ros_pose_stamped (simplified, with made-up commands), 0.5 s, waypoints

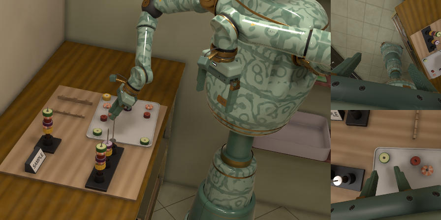R 329 -403 112, 44 -21 -87, -44 -90 0, 38. L 409 211 560, 0 0 -100, 0 -100 0, 110. Base. Camera 1271 1033 1254, -54 -64 -54, -80 58 12
right_pose: {position: {x: 0.3287, y: -0.4031, z: 0.1116}, orientation: {x: 0.942, y: -0.217, z: 0.249, w: 0.056}}
right_gripper: {position: 0.0378}
left_pose: {position: {x: 0.4095, y: 0.2105, z: 0.5602}, orientation: {x: 1.000, y: 0.000, z: 0.000, w: 0.000}}
left_gripper: {position: 0.1100}
base: {forward: 0.0000, left: 0.0000, turn_left: 0.000}

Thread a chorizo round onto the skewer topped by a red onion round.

right_pose: {position: {x: 0.3066, y: -0.4976, z: 0.0637}, orientation: {x: 0.950, y: -0.178, z: 0.251, w: 0.046}}
left_pose: {position: {x: 0.4098, y: 0.2108, z: 0.5600}, orientation: {x: 1.000, y: 0.000, z: 0.000, w: 0.000}}
base: {forward: 0.0001, left: -0.0001, turn_left: 0.000}
